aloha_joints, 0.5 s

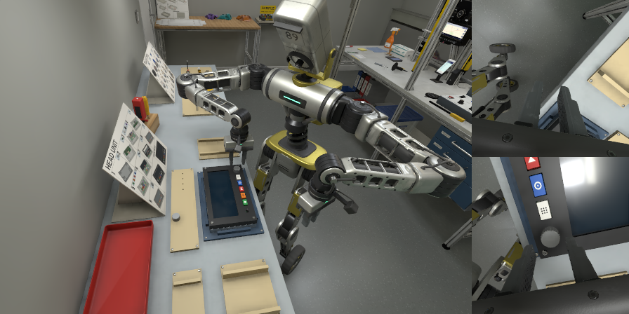R joints 84 36 -98 132 -101 85 42, 286 -94 961, 0 0 -100, 82 -58 0, 40. L joints 88 69 -85 118 91 -93 -52, 379 290 1032, 0 0 -100, 98 -20 0, 21. Torso joints 472. Base. Camera 877 424 1645, -57 -51 -64, -70 72 5
[1.542, 1.204, -1.483, 2.056, 1.590, -1.630, -0.916, 0.19, 1.474, 0.631, -1.705, 2.309, -1.758, 1.480, 0.737, 0.36, 0.472, 0.000, 0.000, 0.000]

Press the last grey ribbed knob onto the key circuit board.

[1.542, 1.205, -1.483, 2.056, 1.590, -1.630, -0.915, 0.19, 1.507, 0.633, -1.667, 2.319, -1.698, 1.506, 0.738, 0.36, 0.472, 0.000, 0.000, 0.001]
